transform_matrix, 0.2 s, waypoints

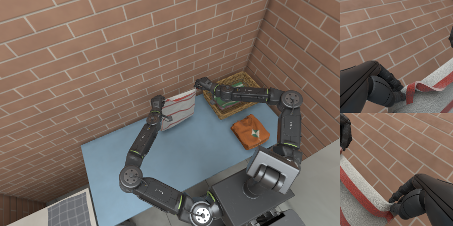R 667 -100 416, 59 27 -76, 70 31 65, 0, tips 10 35 103, 18 45 106, 0 45 107, -11 39 103, -24 40 92. L 669 115 416, 51 -47 -72, -73 20 -65, 1, tips 14 -29 105, 18 -44 106, 5 -43 106, -11 -40 104, -23 -40 92. Base. Camera 31 290 1328, 50 -16 -85, -41 -91 -7
right matrix: -0.410 0.696 0.589 0.667 0.912 0.309 0.270 -0.100 0.006 0.648 -0.762 0.416; gripper: 0.000; thumb: 0.010 0.035 0.103; index: 0.018 0.045 0.106; middle: 0.000 0.045 0.107; ring: -0.011 0.039 0.103; little: -0.024 0.040 0.092
left matrix: -0.449 -0.733 0.511 0.669 -0.861 0.204 -0.466 0.115 0.237 -0.649 -0.723 0.416; gripper: 0.001; thumb: 0.014 -0.029 0.105; index: 0.018 -0.044 0.106; middle: 0.005 -0.043 0.106; ring: -0.011 -0.040 0.104; little: -0.023 -0.040 0.092
base: 0.000 0.000 0.000

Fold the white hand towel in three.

right matrix: -0.418 0.747 0.517 0.627 0.909 0.339 0.244 -0.100 0.007 0.571 -0.821 0.385; thumb: 0.016 0.058 0.092; index: 0.016 0.028 0.099; middle: 0.004 0.034 0.102; ring: -0.010 0.039 0.102
left matrix: -0.430 -0.787 0.443 0.628 -0.865 0.219 -0.451 0.114 0.257 -0.577 -0.775 0.386; gripper: 0.000; thumb: 0.016 -0.059 0.091; index: 0.016 -0.025 0.097; middle: 0.004 -0.033 0.101; ring: -0.010 -0.039 0.102; little: -0.023 -0.041 0.092
